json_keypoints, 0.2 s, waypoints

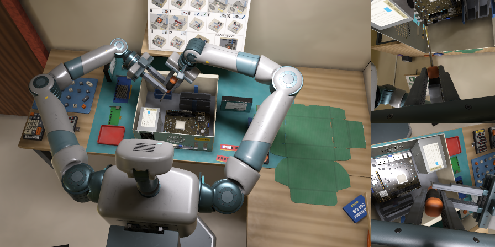R 559 5 1160, -1 39 -92, 42 84 36, 30. L 564 24 1131, -42 -81 -41, 91 -39 -17, 25. Base. Camera -240 -151 2401, 45 5 -89, 9 -100 -1
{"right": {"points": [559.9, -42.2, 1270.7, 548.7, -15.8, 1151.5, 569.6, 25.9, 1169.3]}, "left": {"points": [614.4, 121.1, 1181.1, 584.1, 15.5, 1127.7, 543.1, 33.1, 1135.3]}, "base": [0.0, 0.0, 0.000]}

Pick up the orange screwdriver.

{"right": {"points": [559.6, -42.7, 1271.1, 550.8, -11.8, 1153.7, 567.7, 21.7, 1168.2]}, "left": {"points": [613.9, 120.8, 1180.8, 594.8, 10.0, 1126.0, 531.2, 37.5, 1137.7]}, "base": [0.8, -0.1, 0.000]}
